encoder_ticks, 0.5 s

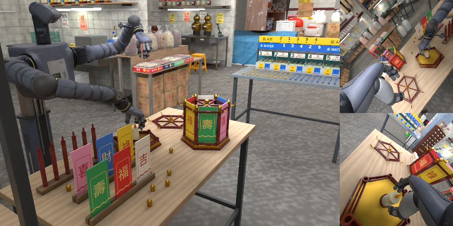R joints 88 25 -108 89 82 -34 9, 558 12 95, 0 0 -100, 50 87 0, 46, tips 15 16 125, 24 78 125, 6 78 126, -10 41 58, -22 41 53. L joints 93 78 -55 111 101 -88 7, 448 338 412, 0 0 -100, -87 50 0, 40, tips 15 -19 125, 24 -75 126, 6 -74 125, -10 -40 66, -22 -39 59. Torso joints 730. Base. Camera 1222 -1136 652, -36 87 -34, 93 38 -1
3044,2327,823,3063,2978,1657,2154,46,15,16,125,24,78,125,6,78,126,-10,41,58,-22,41,53,3111,2931,1417,3306,3199,1044,2128,40,15,-19,125,24,-75,126,6,-74,125,-10,-40,66,-22,-39,59,730,0,0,2048

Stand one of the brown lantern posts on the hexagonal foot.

3152,2402,866,3159,3043,1561,2180,50,15,15,125,24,79,125,6,80,125,-10,40,65,-22,40,58,3101,2927,1431,3307,3197,1040,2131,40,15,-19,125,24,-74,126,6,-74,125,-10,-40,66,-21,-39,59,729,0,0,2048
